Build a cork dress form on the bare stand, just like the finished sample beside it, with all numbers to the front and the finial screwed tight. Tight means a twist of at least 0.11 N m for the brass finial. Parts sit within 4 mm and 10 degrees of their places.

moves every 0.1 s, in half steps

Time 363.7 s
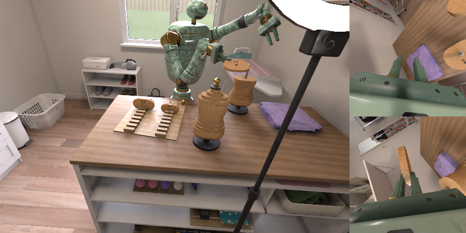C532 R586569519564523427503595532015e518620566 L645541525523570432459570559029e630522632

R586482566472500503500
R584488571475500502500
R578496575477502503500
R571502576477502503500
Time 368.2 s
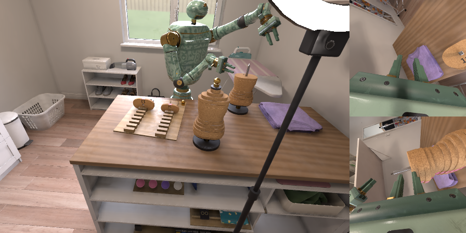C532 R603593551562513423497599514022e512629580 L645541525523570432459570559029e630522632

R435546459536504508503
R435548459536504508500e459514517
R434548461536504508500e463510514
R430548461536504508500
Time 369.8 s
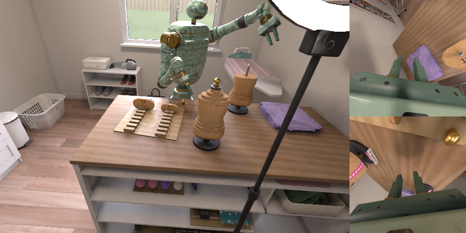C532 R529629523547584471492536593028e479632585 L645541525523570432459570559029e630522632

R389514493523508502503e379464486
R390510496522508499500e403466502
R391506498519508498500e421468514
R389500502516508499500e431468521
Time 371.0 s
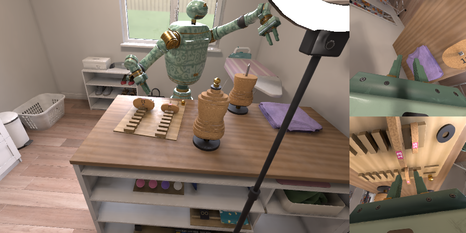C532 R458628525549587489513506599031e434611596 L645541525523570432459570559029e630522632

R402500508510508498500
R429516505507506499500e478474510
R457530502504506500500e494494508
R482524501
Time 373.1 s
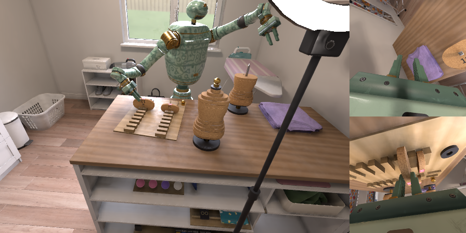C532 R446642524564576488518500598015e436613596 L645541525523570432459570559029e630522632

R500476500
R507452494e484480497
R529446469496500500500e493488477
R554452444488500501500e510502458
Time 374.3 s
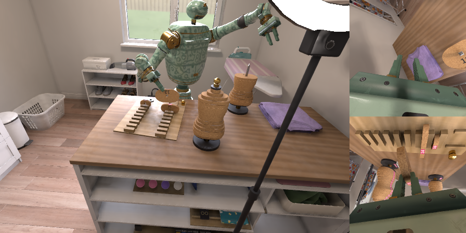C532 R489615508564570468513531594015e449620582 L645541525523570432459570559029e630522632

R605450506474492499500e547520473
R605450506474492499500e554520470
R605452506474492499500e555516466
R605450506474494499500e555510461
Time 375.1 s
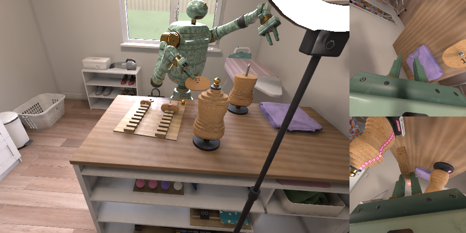C532 R535594510567556452503563577015e472624567 L645541525523570432459570559029e630522632

R605450506474494499500e582496465
R605448506474492499500e587492467
R607450507474492499500e589490473
R605452511474494499500e588488481
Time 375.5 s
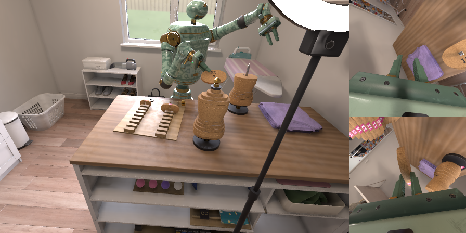C532 R554585511569548446500575566015e491622560 L645541525523570432459570559029e630522632

R604454517473496501500e584488490
R604456523471498500500e578486498
R604462532471500500500
R600468541470502499500
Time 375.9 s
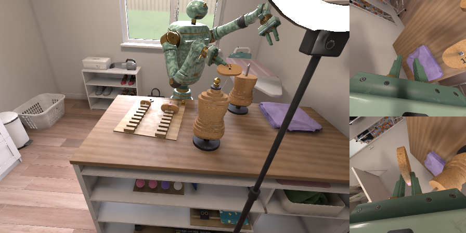C532 R580575516570535438498588547015e508619558 L645541525523570432459570559029e630522632

R596472550469506501500
R594476559469508501500
R589482565469510501500
R585488570467512500500
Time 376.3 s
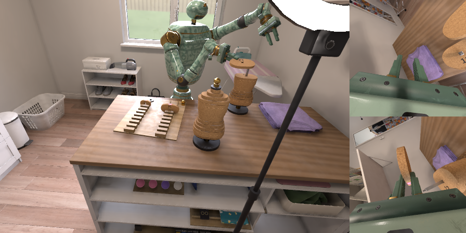C532 R599569528566520427499597526015e521616562 L645541525523570432459570559029e630522632

R579490573467514500500
R570494572469512501500
R554508560475510502500
R534520540485506500500
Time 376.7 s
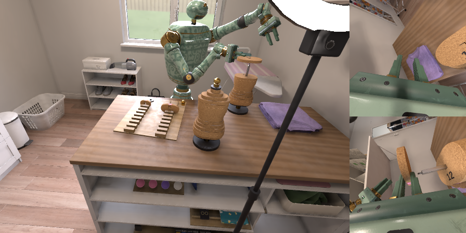C532 R614569542559503419500600503015e531614568 L645541525523570432459570559029e630522632

R517518521492502498500
hold
hold
hold
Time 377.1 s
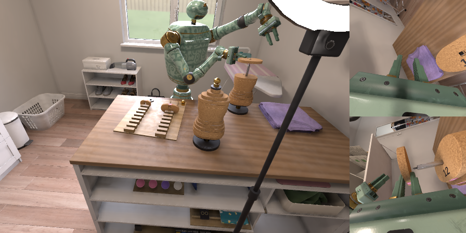C532 R617571545558500418501600500015e531615569 L645541525523570432459570559029e630522632

R501510498e496498494
R503520497e493502492
R502522496e491504496
R500520500e491504500
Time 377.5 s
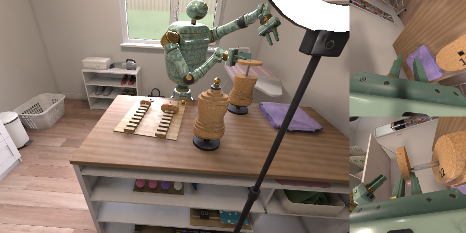C532 R617575545558500418500600500015e529616568 L645542525523570432459570559029e630522632

R499516502
R499516502
R500510500
hold
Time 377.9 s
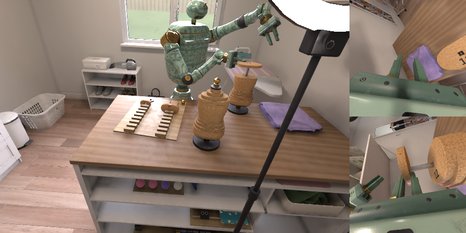C532 R617578545558500418501600500015e528616568 L645541525523570432459570559029e630522632

hold
hold
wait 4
R502516501500500500500
R502532501
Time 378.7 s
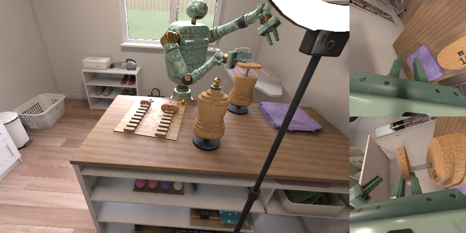C532 R617580545557500418500600500015e527617568 L645541525523570432459570559029e630522632

R502544501
R500548500
R500542500
R500530500500500500510
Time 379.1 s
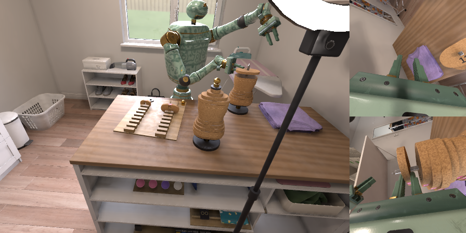C532 R617589545558499418501600500015e523619569 L645541525523570432459570559029e630522632

R502518501502500501507
hold
hold
hold
hold
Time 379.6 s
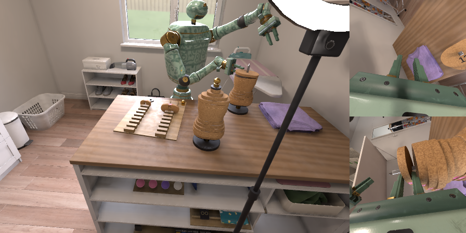C532 R617590545558500418500600500021e523620569 L645541525523570432459570559029e630522632

R489502515500500500500
R474500528e488512508
R462486535502500501500
R455470526507502499500
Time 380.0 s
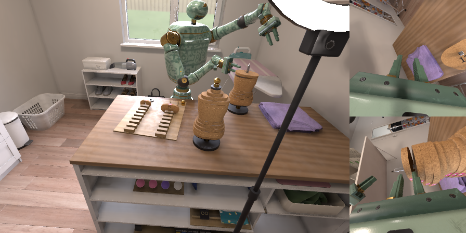C532 R612589550558501418500600502022e521622571 L645541525523570432459570559029e630523632

R443480496519502498500
R430508466529502498503
R425526448534504498503
R425534444538504500500e450518508
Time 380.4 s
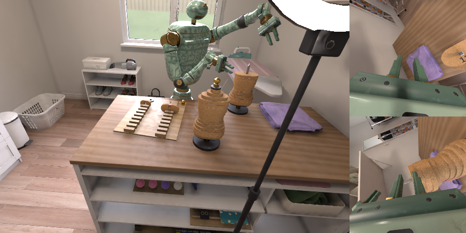C532 R597591542556519419501597523025e513626574 L645541525523570432459570559029e630522632

R425536444538504500500e453514507
R426534446538504500500e456514510
R422536449538504500500e461514513
R421536451538504500503
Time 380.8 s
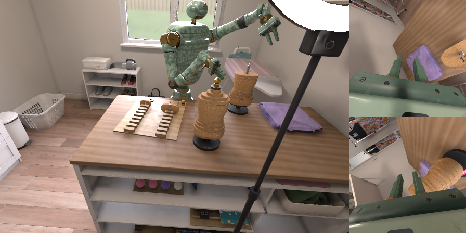C532 R581599530555541427502587550028e503629576 L645541525523570432459570559029e630522632

R418536454538506500500
R414536456538506500500
R413538460536504499500
R410538461536504499500
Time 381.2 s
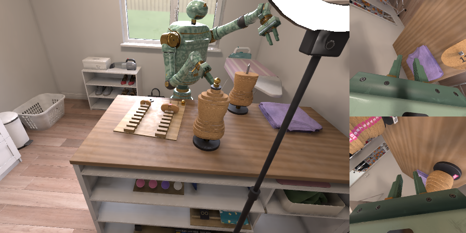C532 R563608521553559439504570571028e497631579 L645541525523570432459570559029e630522632

R406536466538506500500
R403536471538506500500
R400536474538506500500
R395536479537506501500
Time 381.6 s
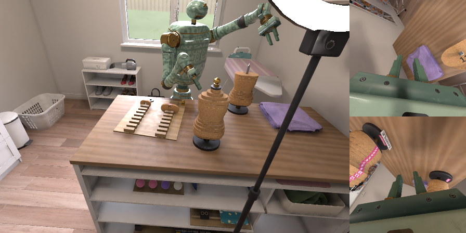C532 R542615515551573455508548588028e490631578 L645541525523570432459570559029e630522632

R393536484535506501500
R395534489533506500503
R393532497533506500500e404478498
R391532503530506501500e409476507
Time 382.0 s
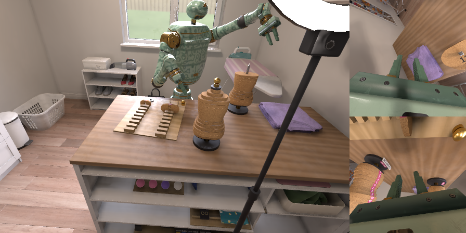C532 R519622513550582472513525596031e472628575 L645541525523570432459570559029e630522632

R391530507529506500500e414476515
R393530513527504499500e419474522
R398530515524504500500e430476527
R407532517522506501500e445480528
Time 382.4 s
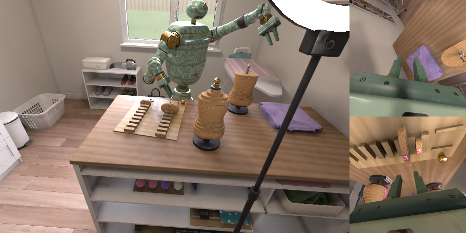C532 R496629515550585486516507598031e455623580 L645541525523570432459570559029e630522632

R437540513517506501500e476494524
R469544506511502501500e503508517
R490532502
R497512501502500501500
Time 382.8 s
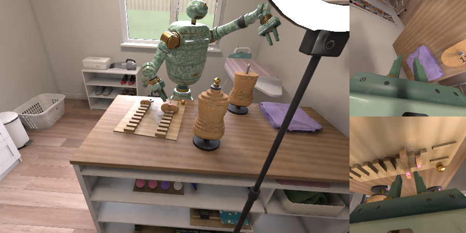C532 R490636516550586491518500598031e453623584 L645541525523570432459570559029e630522632

hold
hold
R510516498498500495497e516510507
R520534494497502488495e533522515
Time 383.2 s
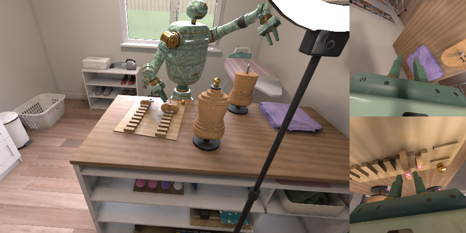C532 R491639516552585490518500598026e454624584 L645541525523570432459570559029e630522632

R523542493497502483500
R520538494496500485500
R514524498498500490500
hold
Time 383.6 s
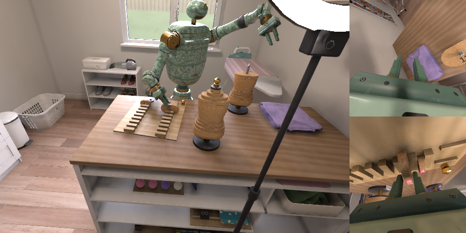C532 R495646515560580489518500598026e463629587 L645541525523570432459570559029e630522632

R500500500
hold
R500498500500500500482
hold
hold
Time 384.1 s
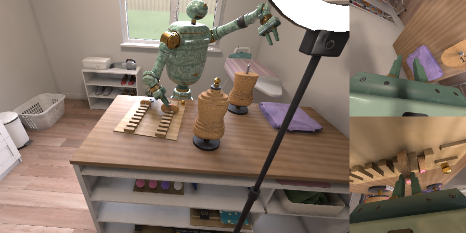C532 R495645515560580489519500598015e463629587 L645541525523570432459570559029e630522632

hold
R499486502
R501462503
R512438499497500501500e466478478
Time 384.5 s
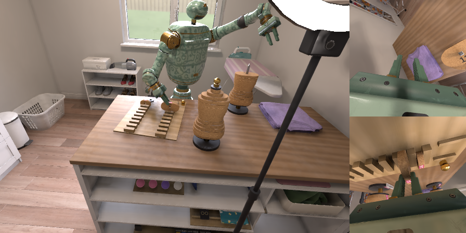C532 R495640515559580489519500598016e460628587 L645541525523570432459570559029e630522632

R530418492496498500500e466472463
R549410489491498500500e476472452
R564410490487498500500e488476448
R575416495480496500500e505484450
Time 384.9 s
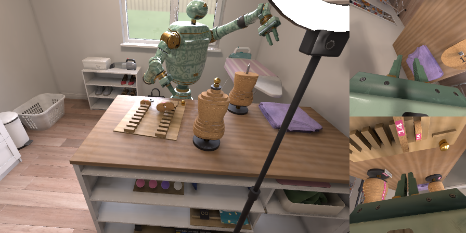C532 R506622512558579483518508598006e455622577 L645541525523570432459570559029e630522632

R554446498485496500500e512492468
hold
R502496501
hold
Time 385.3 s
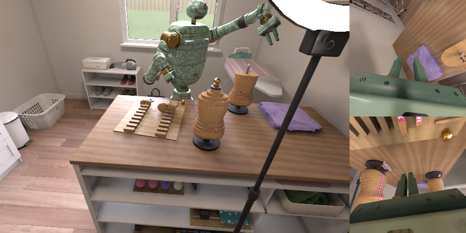C532 R511617512558579480516513598006e457621573 L645541525523570432459570559029e630522632

hold
hold
R471512502504500502504
R440526506506500505516
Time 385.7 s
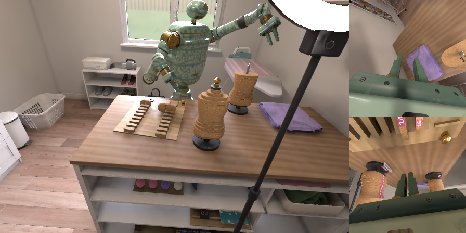C532 R507619512558579481516511598020e456621574 L645541525523570432459570559029e630522632

R415540507508500506500
R405546511512500508508e469496539
R401546519515502511500e465490537
R410546523516504514500e464488534
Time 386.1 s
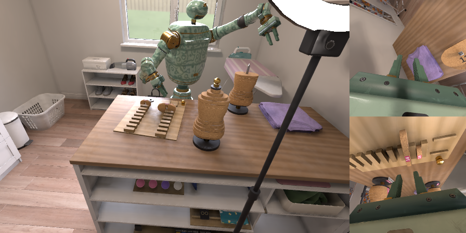C532 R487628515553584488517504599030e448619582 L645541525523570432459570559029e630522632

R449550516511504509500
R492548507506502505500
R510532502
R505512502501502503500
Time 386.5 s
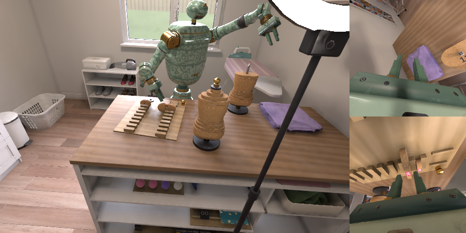C532 R485637517550586491518500598030e449621586 L645541525523570432459570559029e630522632

R499500502
hold
R503502499
R512518497499500497500
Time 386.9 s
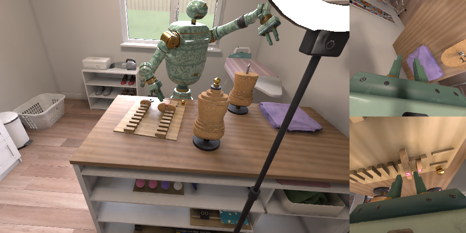C532 R485637517549586491519500598030e449621586 L645541525523570432459570559029e630522632

R522536495499500493496e548530505
R526544492499500493500e564534505
R526542492499500493500e559530505
R518524495
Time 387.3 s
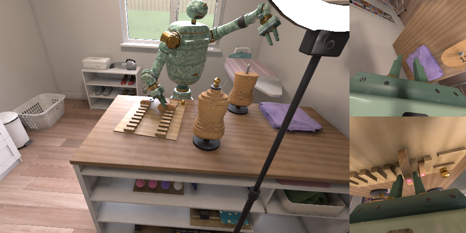C532 R490646516554584491518499598026e460627587 L645541525523570432459570559029e630522632

R507508499
hold
hold
R499500502498500499482
hold
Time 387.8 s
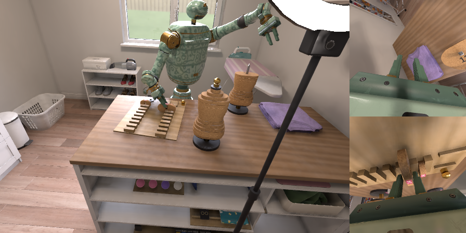C532 R491647515554583490518500598021e462628587 L645541525523570432459570559029e630522632

R500498500500500500500
hold
R499494502
R499474502
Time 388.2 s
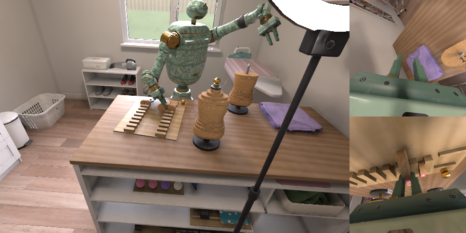C532 R491646515554583490518500598015e462628587 L645541525523570432459570559029e630522632

R505450498497500501500
R528434487490498502500e482484472
R552426473479498502500e510494463
R572422472472498503500e527500460
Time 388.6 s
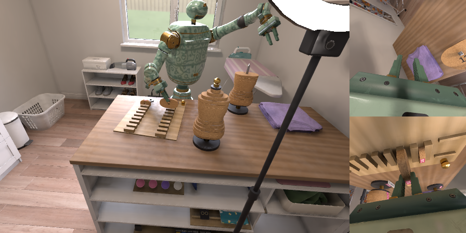C532 R496634512553583484518507598015e458625582 L645541525523570432459570559029e630522632

R583424477470498504500e539504463
R589428484468498503500e549508465
R593430490466498502500e558510469
R592434496466496502500e564510475
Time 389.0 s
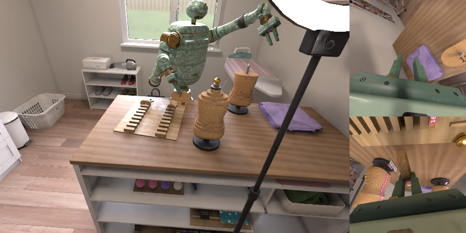C532 R515618508551579466516531594015e468626574 L645541525523570432459570559029e630522632

R596436502464496501500e573510476
R597438505464496501500e576508478
R597436505466496502500e578502479
R596434507466496502500e579496481
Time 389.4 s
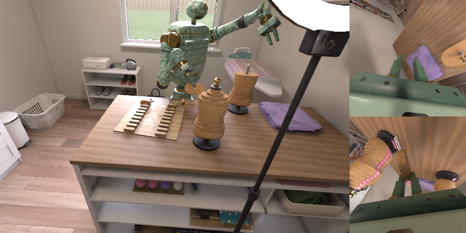C532 R536605509550569448512554583015e484627569 L645541525523570432459570559029e630522632

R596436507466496502500e575494481
R596436507464496501500e566490480
R596436507464496501500
R596436507465494504500
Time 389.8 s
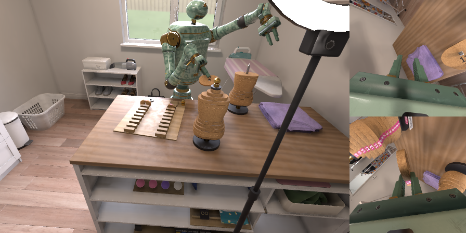C532 R557591510551555434509574567015e499624564 L645541525523570432459570559029e630522632

R598436507465494504500
R598438512466496502500
R600442517466496502500
R598448525466498502500
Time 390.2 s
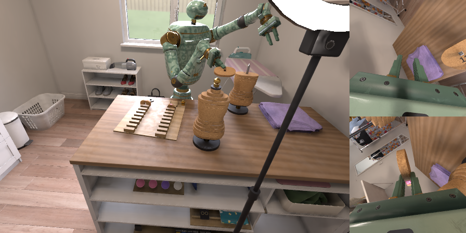C532 R578578513552538423504588547015e510617557 L645541525523570432459570559029e630522632

R599454534466498502500
R597462542468498503500
R596470550468500503500
R592480560470502504500
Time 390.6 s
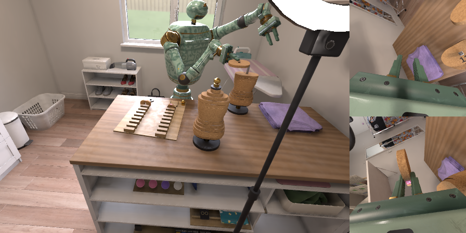C532 R599569521551519416502597524015e522611556 L645541525523570432459570559029e630522632

R588486567474502504500e559474516
R581494572477504503500e558476522
R572502573479504503500
R555516558484502501500
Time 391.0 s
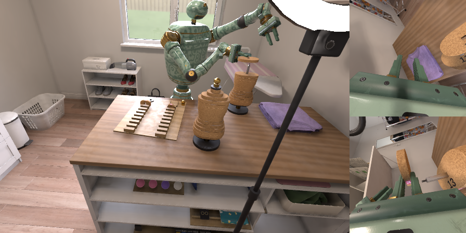C532 R616568537548504412500600505015e535606561 L645541525523570432459570559029e630522632

R537526539489502499500
R516520518
R504508506497500501500
hold
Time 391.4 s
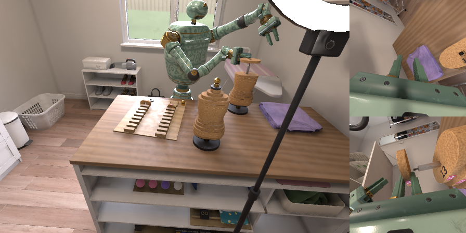C532 R621571542547500412500600500015e537606564 L645541525523570432459570559029e630522632

hold
hold
hold
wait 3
R500510500
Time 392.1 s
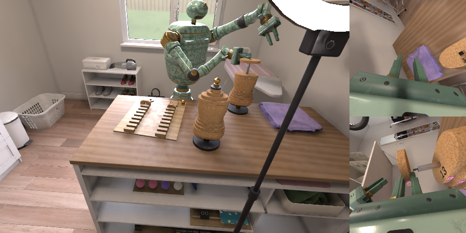C532 R621572542547500412500600500015e537606564 L645541525523570432459570559029e630522632

R501520498
R501522498
R500518500
R499516502
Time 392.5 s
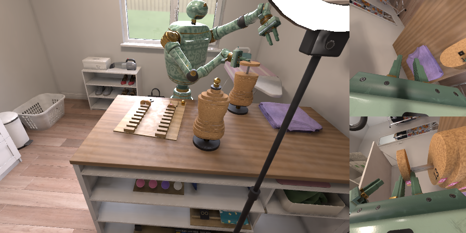C532 R622576541547500412500600500015e536608564 L645541525523570432459570559029e630522632

R497516501
hold
R500502500
hold
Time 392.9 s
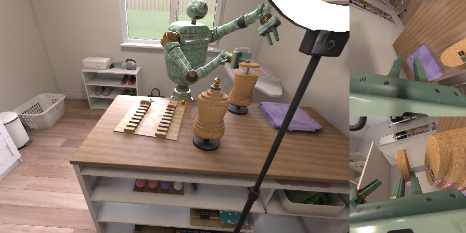C532 R621578541547500412500600500015e535609565 L645541525523570432459570559029e630522632

R499498502
hold
hold
R500518500
R500536500
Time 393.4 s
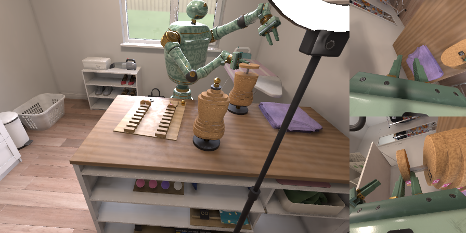C532 R622581541547500412500600500015e534609565 L645541525523570432459570559029e630522632

R499542502
R499534502500500500510e488508497
R499520502502500501506
hold
